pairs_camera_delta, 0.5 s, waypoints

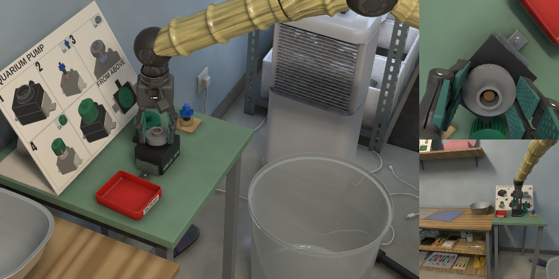R -124 -19 1640, -2 78 63, -100 -2 -1, 53. Camera 1109, 1 -78 -63

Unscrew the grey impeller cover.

position x=+1 y=+0 z=+0 rotation rx=+1.5 ry=-51.5 rz=-42.0 grip=-10
